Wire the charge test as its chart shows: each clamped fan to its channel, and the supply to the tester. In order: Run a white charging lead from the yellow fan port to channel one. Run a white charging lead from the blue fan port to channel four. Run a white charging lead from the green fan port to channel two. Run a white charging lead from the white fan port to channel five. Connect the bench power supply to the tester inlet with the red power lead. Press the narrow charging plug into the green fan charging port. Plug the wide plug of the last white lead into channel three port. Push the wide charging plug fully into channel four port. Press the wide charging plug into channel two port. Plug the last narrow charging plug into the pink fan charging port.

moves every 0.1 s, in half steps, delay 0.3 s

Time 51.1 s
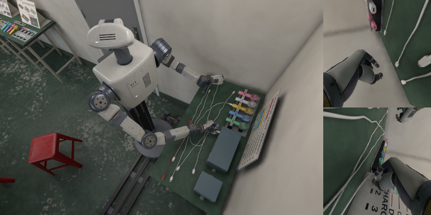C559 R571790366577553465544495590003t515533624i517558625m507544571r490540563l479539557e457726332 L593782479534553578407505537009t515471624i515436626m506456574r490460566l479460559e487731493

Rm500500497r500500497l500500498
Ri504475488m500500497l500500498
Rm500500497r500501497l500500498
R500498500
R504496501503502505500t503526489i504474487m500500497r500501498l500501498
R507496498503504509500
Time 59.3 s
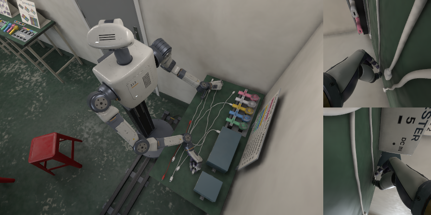C559 R525799302473557423593495463004t514533625i516560626m506544574r490540566l479539559e445732327 L593799478535553577408505538002t514467625i516442627m506456574r490460566l479460559e489736485

Rt503513496i502490496m500500497r500500497l501501497 Lt503480493i504520492m500500497l500500497
Rm500500497r500500497l501501498 Lt503479492i504523490m500500497r500500497
Rm500500497l500500498 Lt504476490i504525488m500500497r500500497l501499498
Ri502488496m500500497r500500497l500500498 Lt506476490i500526487m500500497l501499498
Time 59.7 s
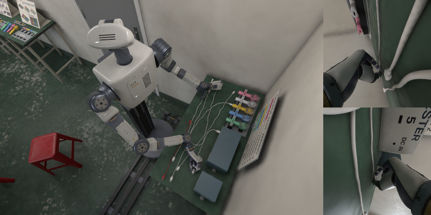C559 R525799301473557423593495463003t513533624i516558625m506544571r490540563l479539556e445732327 L593799478535553577408505538001t514465624i516443625m506456572r490460564l479460557e489736485

Lt508476490i503526487m500500497r500500497l500499498
Rt503515495i502486495m500500497r500501497l500501498 Lt508478492i504522490m500500497l500500498
Rt503518494i502483494m500500497 Lt508476491i505524489m500500497r500499497l500500498
Rt503515495i502486495m500500497r500501498l500501498 L500500500t507477491i504523489m500500497l500499498
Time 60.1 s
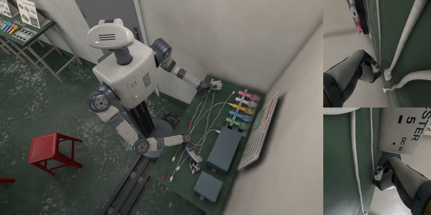C559 R525799302473557423593495463003t514533624i516559625m506544567r490540559l479540553e445732327 L593799478535553577408505538000t511465624i516444625m507456568r490460560l479459554e489736485

R501490498t503512497i502489497m500500497 L500490500t507475489i505525488m500500497
R500478500m500501498r499501499l500501499e497492484 L500474500t505481493i503518492m500499498r499499498l500499498
R500462500e493490475 L499452496500502500500t504489497i502511496m500499498
R498452506500498500500 L497438489500508500500i502511496r500499499
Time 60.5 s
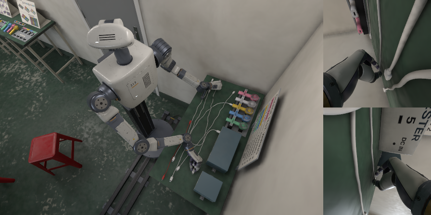C559 R525799302473557423593495463003t514533624i516559625m506544564r490541557l479541551e445732327 L593799478535553577408505538001t514465624i516444625m507456564r490459557l478458552e489736485

R492446518500488500500i502488496r500501499 L495438475498520499500t502489496r500498500e493468548
R489444534498478499500 L493450462497532501500t501488496
R485456548498472499500t502513496i502486495 L492466453495538503500
R483470555500470500500t502516495i502484494 L492476451494538505500
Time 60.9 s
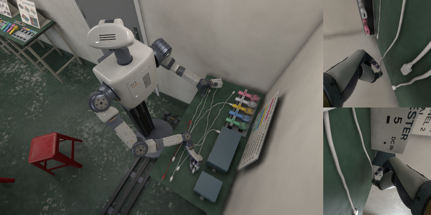C559 R524790303475558422594495466004t515534624i516560626m506545562r490542556l478542551e442730321 L593788476540553575410505544002t516466624i516443625m507455562r490458556l478458551e487732492

R480482557499466502500t502519493i502481492 L494482452492538506500t501487496i502513495
R481486555499466502500t503521492i503479491 L496486453491540508500t501488496i502512496
R483490555500466500500t503524490i504477490e470492474 L493490454493540510500t501487496i502513495
R485490554500466500500t504526489i505475488 L493490456493538508500t501488496i502512496
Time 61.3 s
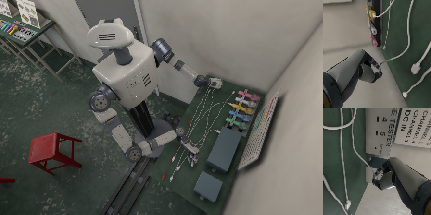C559 R522783312490557419599494484004t515534624i516559625m506545562r490543556l478542551e436730316 L592783467554556562423505563002t516466624i516443625m507455562r490457556l478458550e487726499

R488492553500466500500t503523491i504478490 L493492456493540508500
R489494549500466500500t504518493i501480491 L491492455493540508500
R494496546500466500500t504511497i501488496 L491494455496540507500
R499496544500466500500 L489494455498540506500
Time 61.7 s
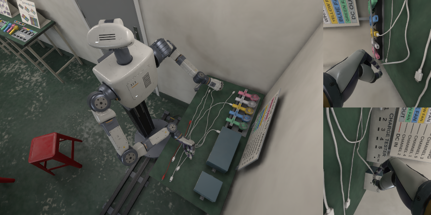C559 R519781323510557418600495508002t513535624i518559625m506545562r490543556l478542551e429729311 L591781457565563543442505581002t515466624i516443626m507455562r490456556l478458550e492717507

R504496539502466501500 L488496457499540502500t502487496i503513495
R510498537502466501500i502489496e501480477 L488498458500540500500t501488497i502512496
R515500534500466500500t502514496i502487496e507478477 L485500460499538497500
R516500530500466500500t502513496i502489496 L485500460499538496500t502487496i501513495
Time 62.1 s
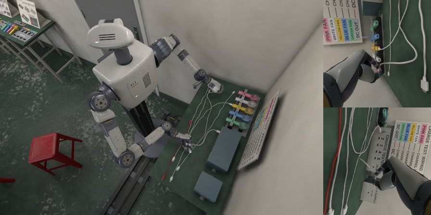C559 R519780334531557424594495535004t515533624i516559625m506545562r490543556l478542551e425726307 L589779445572566519470505595002t515466624i516443626m507455562r490456556l478458550e500707513

R520500529500466500500t502514496i502487496 L481504460500538492500t503484494i503516493
R525502527500466500500t501512496i502488496 L483504461501538490500t502487496i502513495
R530504524502466501500 L480506462499538489500t502484495i502515494
R533506521502464501500t501513495i502487495 L482504463497538489500t503481493i502518492
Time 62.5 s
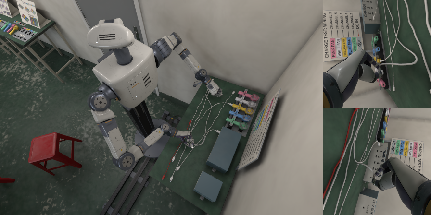C559 R523780341548557433583495556004t515533624i516559625m506545562r490543556l478542551e427722303 L586780436577564499497505600001t514466624i517444626m507455562r490456556l478458550e502706513

R538506520502464501500t502516495i502484494 L482506463497538491500t504479492i504520491
R541508517500466500500t503519494i503482493e532478491 L485508462497538491500t504476491i504522490
R546512514500466500500t503522492i504480492e535482496 L490510459498538493500t503483494i503515494r500500499
R550516507500468500500t503524490i504477490e532488504 L497514457497538495500t503481493i503517493
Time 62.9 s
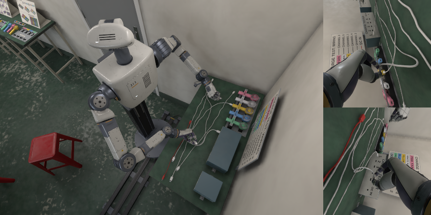C559 R530781346563557447567495574004t515533624i516559625m506545562r490543556l478542551e431719300 L582780428579558478524505597001t514466624i516444625m507455562r490456556l478458550e501711510

R554520494502478501500t502521492i502479491e529498513 L512518454497534495500t504479492i504520491
R553524483502486501500t504523491i501477489e525508520 L524524451499528497500t503481493i503518492
R546524481500492500500t506520493i502478491 L535526456500516500500t503488496i502511496
R538520480t506523491i504477490 L539526468t503487496i502512496
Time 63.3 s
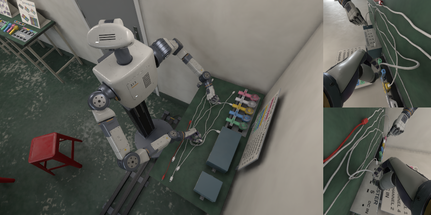C559 R541784348572557461550495586002t513535624i518559625m506545562r490543556l478542551e438716301 L582783418573553457548505588001t514466624i516444625m507455562r490457555l478458550e506715505

R528516486t505522492i504479492r500501500 L534520479500502500500t503488496i502511496
R520512490t503514496i500487495 L526514485
R510506495t504511497i497489496 L513508492i502512496
R503502497t505511497
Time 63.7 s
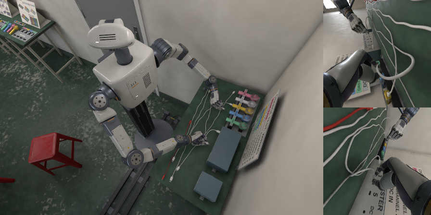C559 R549788344574557464547495588003t514534624i519559625m506545562r490543556l478542551e440719305 L588788411570553452554505584001t514466624i516443626m507455562r490457555l478458550e513719498

hold
Rt503513496
hold
hold
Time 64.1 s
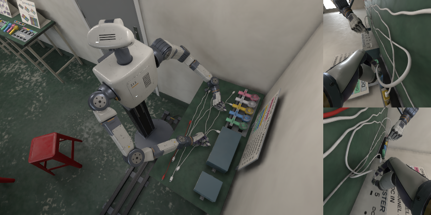C559 R551789343574557464547495588004t516533625i516559625m506545562r490543556l478542551e441720307 L590789410570553451555505584001t515466624i516443626m507455562r490457555l478458550e516721495

R508498496503502499500 L508500496494496505500
R513496492504502499500t501513496 L516500490489492509500
R518496491 L519500487
R518498491 L516500488
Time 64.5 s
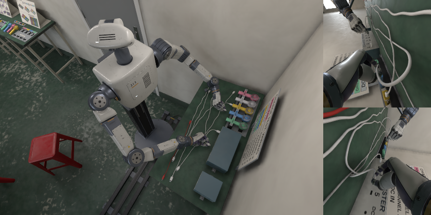C559 R551789343574557464547495588004t517533624i516559625m506545562r490543556l478542551e441720307 L590789410570553451555505584001t515466624i516443626m507455562r490457555l478458550e516721495

R515500492 L513500492
R510500495t500513496 L510500495503502499500
R506500495498500499500 L507500498503502497500
R504500495 L504500499503502497500
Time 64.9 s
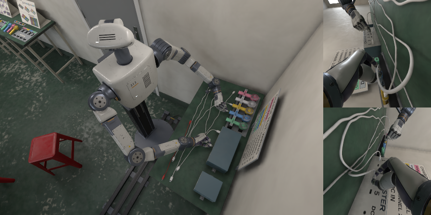C559 R554788341574558464548493588004t516533624i516559625m506545562r490543556l478542551e442721309 L594789407569553451551511585001t515466624i516443626m507455562r490457555l478458550e517724491

L504500499503502499500t501488496i502513495
R501502496 L504500501503502499500
L504502499
R503502497499498502500 L503502499503500499500
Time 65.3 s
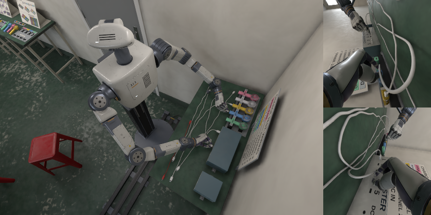C559 R555788341574557464548494588004t515533624i516559625m506545562r490543556l478542551e443721309 L595789407569553451553509584001t515466624i516443626m507455562r490457555l478458550e519723491

R506502495t501516494i503485494 L505502497503502499500
R508502496t501519493i503482493 L505500497503502497500t502484495i503515494
R506502495498500499500t501521492i503479491 L505500497503502497500t502486496i503513495
R506500495t502523491i504477490 Lt502483495i503516494
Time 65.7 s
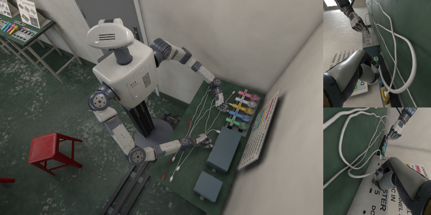C559 R555789341574558465547494588004t516533624i516559625m506545562r490543556l478542551e443721309 L595789407569553451554507584002t514466624i516444625m507455562r490457555l478458550e519723491

Rt502526489i505474488 Lt502480493i502519492
Rt502527489i505473488 Lt503478491i502521490
Lt504476490i504524489
Ri505473487 Lt504473489i505526487
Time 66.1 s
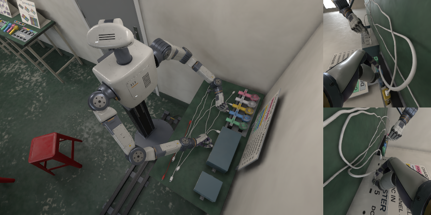C559 R555789340574557464547495588003t515534624i516559625m506545562r490543556l478542551e443721309 L595789407569553451555505583001t514466624i517444625m507455562r490457555l478458550e520722491

hold
Rt505528488i505472487 L503502497499500502500t505472488i505527486
R508500494503502499500t505529487i505472486 L506502494494496505500t506471487i505528485
R511502491 L509504492492494506500
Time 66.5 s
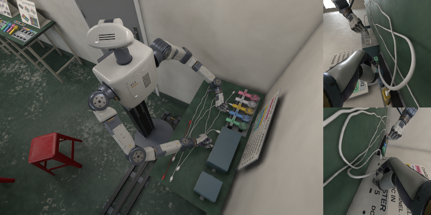C559 R555789340574557464547495588003t513534624i516558625m506545562r490543556l478542551e443721309 L595789407570553451555505584001t513465624i517444625m507455562r490457555l478458550e520722491

R514502490 L509504490495496503500
R514502488498500499500 L512502489500500500500
hold
R514504490
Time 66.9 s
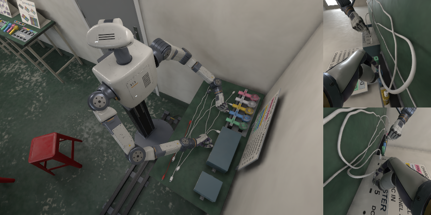C559 R556789340574557465547493588002t515535624i517559625m506545562r490543556l478542551e443722310 L595789407569553451553509585001t514465624i516444625m507455562r490457555l478458550e520724490

hold
L511502493
R512502489
R514502488502502501500t503530486i505469484 L513502492501502498500t504469486i506530484
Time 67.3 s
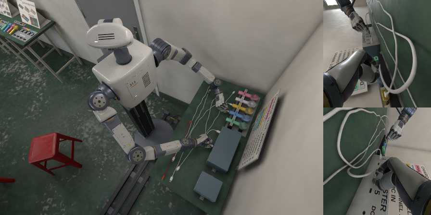C559 R556789340574557465547494588002t515535624i517559625m506545562r490543556l478542551e443722311 L596789406569553451553508584001t515465624i516444625m507455562r490457555l478458550e520723490

R517502485505506497500t503531486 L516502490503502497500
R518502483505506497500 L518502489
R518504483t504531486 L520502490503502499500t505469485
R515504486
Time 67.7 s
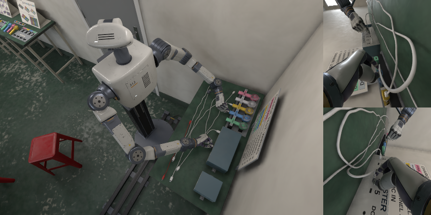C559 R557788340574557465548492587002t515535624i517559625m506545562r490543556l478542551e443723312 L596789406569553451554507584001t515465624i516444625m507455562r490457555l478458550e520723489

R513506485 L513506493
R511506487
hold
hold
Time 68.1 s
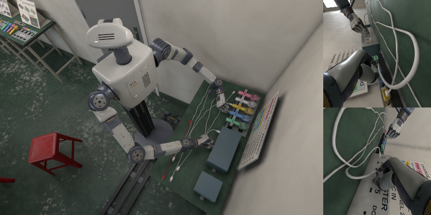C559 R558789339574557465549491587002t515535624i516559625m506545562r490543556l478542551e442725313 L597789406569553451555506584000t514465623i516444625m507455562r490457555l478458550e522723489

R513502485500502500500 L513504493497496503500
R513502485503504499500 L513502492492494506500
R514502483 L515504492492494504500
R514504483
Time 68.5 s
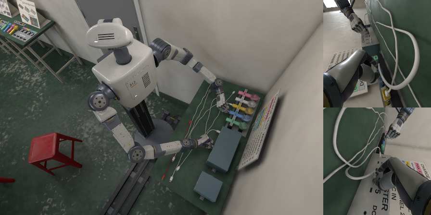C559 R558789339574557465548491587002t515535624i516559625m506545562r490543556l478542551e442725313 L597789406569553451555506584000t514465623i516444625m507455562r490457555l478458550e522723489

R514506483 L515508492
hold
R515506486 L514508490
L514506490
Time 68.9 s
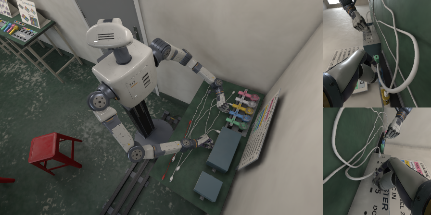C559 R558789339574557465549489586002t515535624i516559625m506545562r490543556l478542551e441726314 L597789406569553451552511585000t514465623i516444625m507455562r490457555l478458550e521724488

R515504486
L513504492
Le500506492
hold
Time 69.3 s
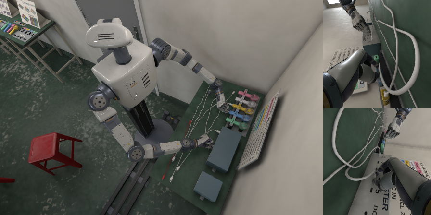C559 R558789339574557465549489586002t515535624i516559625m506545562r490543556l478542551e441726315 L597789405569553451552510585000t514465623i516444625m507455562r490457555l478458550e521725487

hold
hold
R513502485 L513504493
R513500485500502500500 L514502494499498502500
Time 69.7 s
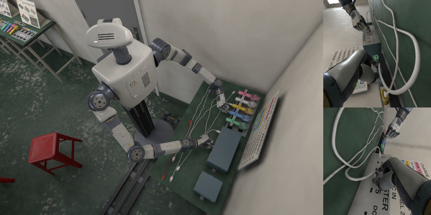C559 R558789339574557465549489586002t515535624i516559625m506545562r490543556l478542551e442726315 L597789405569553451552511585000t515465623i516444625m507455562r490457555l478458550e520725487

R514500483
R514498483 L516500495500500500500
R514500481 L516502495
R515502479 L518506495
R515506479498502499500 L519508493503500499500t504470486i506531483
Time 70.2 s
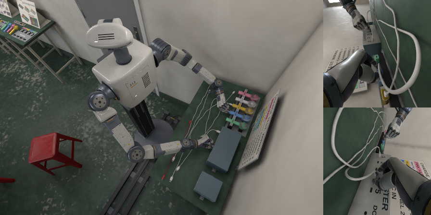C559 R558789339574557465549489586002t515535624i517559625m506545562r490543556l478542551e442726314 L598789405569553451551511585000t515465623i516444625m507455562r490457555l478458550e520725488

R517508480 L517510493
R518508483 L516510490
L516510490500498500500
R519504485 L514506490
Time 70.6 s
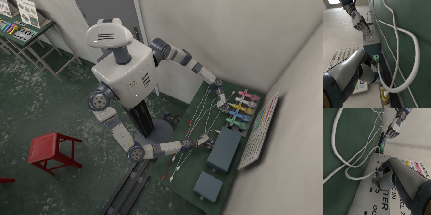C559 R558789339574557465549489586002t515535624i517559625m506545562r490543556l478542551e442726315 L598789405569553451552510585000t514465623i516444625m507455562r490457555l478458550e521725487

L514504490
R518502483
L515504492
hold
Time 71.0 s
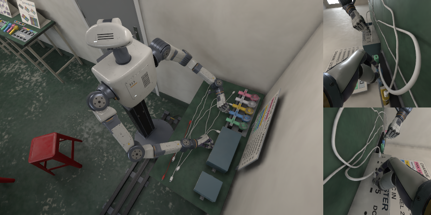C559 R558789339574557464550489586002t515535624i517559625m506545562r490543556l478542551e442726315 L598789405569553451552510585001t514465623i517444625m507455562r490457555l478458550e521725487

hold
R510502488
R504502495500500500500
R500502500
R497500503 L515504492
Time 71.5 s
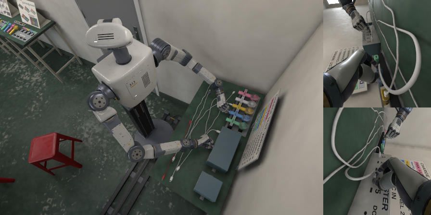C559 R558789339574557464550489586002t515535624i517559625m506545562r490543556l478542551e442726314 L598789405569553451552510585001t514465623i517444625m507455562r490457555l478458550e521725487

R494500505
R494500506
R494500506
R494500506
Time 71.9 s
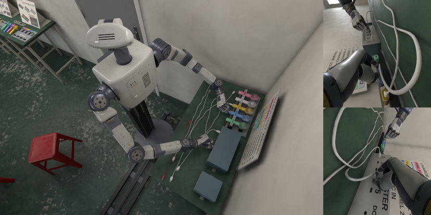C559 R558789339574557464550490586002t514535624i516559625m506545562r490543556l478542551e441726313 L598789405569553451552510585001t514465623i517444625m507455562r490457555l478458550e521725488

hold
hold
R497500503t503517494i503483493 L508502496t503483494i503516493
R499500502500500500500t500499500i500499500 L502500501500500500500t501500500i500501500
Rt500498500i499502500 Lt500502500i499498500
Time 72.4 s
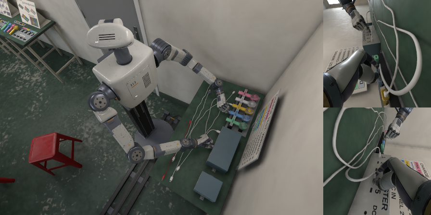C559 R557789339574557464550490586002t514535624i516559625m506545562r490543556l478542551e441726313 L598789405569553451552510585001t514465623i517444625m507455562r490457555l478458550e521725488

Rt500496500i499504500 L500502500t499504500i498497500
Rt500495500i499506500m500500502r500499502l500499501 Lt500505500i499494499m500500502r500501502l500501501
R500496500t501495500i499505499m500497504r500498505l501497503 L498498499t501505500i499494499m500501507r500504504l500501503
R497488501t501497500i499502499m500500505r500499504l501498505 L496486501t501502501i499496500m500501505r500501505l501502506
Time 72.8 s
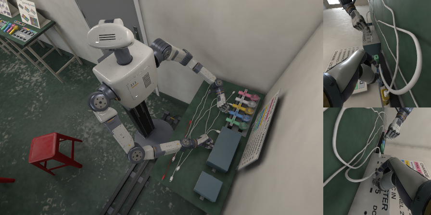C559 R557789339574557464550490586006t514532624i516561626m506545562r490543556l478542551e441726313 L598789405569553451552510585004t514467624i517442626m507455562r490457555l478458550e521724488

R492476504m500500505r500497504 L490472505t501500501m500501507r500501503l500501504
R482462509t501500500m500500504r500498504l500500502e507456452 L478458516m499499504r500500506
R469452518m500500503l500500502e505446445 L461450525500498500500t501499500l500500502
R447452523500504500500m500500502r500500502e490448445 L444450539499492502500m500500502r500500504
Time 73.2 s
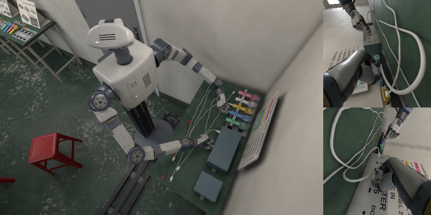C559 R557787340574557464550490586013t514527624i515566625m507544567r490542560l479539555e441724312 L597788405569553451552510585011t514472624i515436625m507456568r490459560l478460555e520724489

R430458522500510500500m500500502r500500502l500500502e475462452 L436458549499484502500m500500502r500500502
R423472505500520500500m500500502l500500502e463482465 L444472552501472503500l500500502
R428484482499530502500m500500502r500500502 L460484548503464503500m500500502
R435492467499536502500m500500502r500501501l501500502 L472492542505462506500
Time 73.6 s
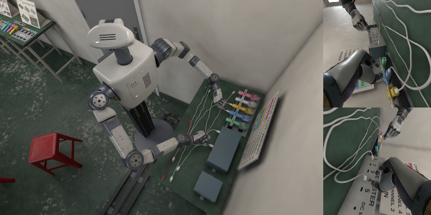C559 R547777344573557462552490584013t515527624i515566625m507544571r490540564l478539557e440713299 L587777413571554455547511587010t515471624i515436625m506456572r490459565l478460557e513714504

R443496461497538501500m499500502 L479496540503462509500m500501501l501500501
R447498460498538499500 L484498539503462511500
R450500459498538499500e464516501 L484498537503462511500l501501501
R451500457499538502500m500500501 L487498536503462509500
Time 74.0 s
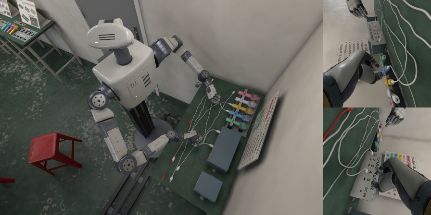C559 R534775339564557448568490573012t515527624i515566625m507544573r490540566l479539559e433713296 L581775422577558473527510596009t515471624i515436625m506456574r490460566l478460559e504710510

R451500455499538502500 L487498536503462509500
R453502456499536502500 L489500536501462509500
R454500454498536499500 L489500536500460506500
R454502454497538501500e479512506 L489500536501460504500e463512499
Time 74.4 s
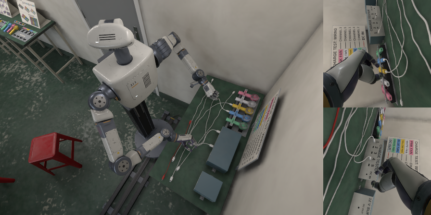C559 R523774330547557433585491552012t515527624i515566625m506543574r490540566l479539560e425716296 L578775430577564495499509600009t515471624i515436625m506457574r490460566l479461560e500705514

R454502454497538501500e484510505 L487502536502460501500e458520493
R457502455499536502500 L489502534503460497500
R456502453499536502500 L491504535504460493500
R457502451499538502500 L489502534505460491500
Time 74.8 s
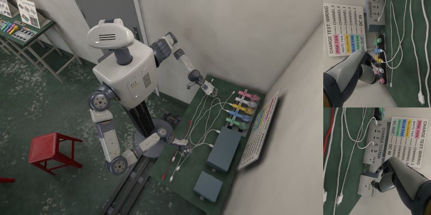C559 R512775319526557422596492526012t515527624i515566625m506543574r490540566l479539560e418719297 L575775440572567518469508595009t515471624i515436625m506457574r490460566l479461560e492706515

R455504450499538502500 L489504534507460492500
R457504451499538502500e488506505 L492504533509460492500
R457504451499538502500e491504503 L492506533509460490500
R459504451500536500500e491504503 L494508534509460490500e461546450
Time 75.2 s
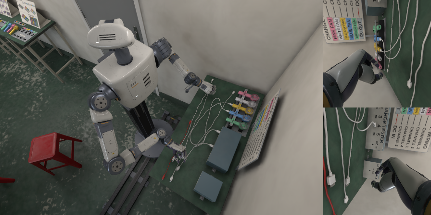C559 R503775310507558418600493504012t515527624i515566625m506543574r490540566l479539560e415721298 L573775447568564537447507584009t515471624i515436625m506457574r490460566l479461560e483713511

R459506451499536502500e490504505 L494508534511460493500
R462508455499532502500e492504504 L495506530508464496500
R468510461499528502500 L496508526507468498500
R476514463500524500500 L499514523505472497500
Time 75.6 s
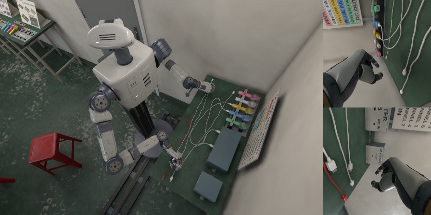C559 R493776299483558420597494475012t515527624i515566625m506543574r490540566l479539560e412722299 L571776455556556561424506564009t515471624i515436625m506457574r490460566l479461560e472724499

R484518470500520500500 L503518518503476499500
R493522481 L506522508
R503522490 L508524500500494500500
R505514497500500500500 L504518499
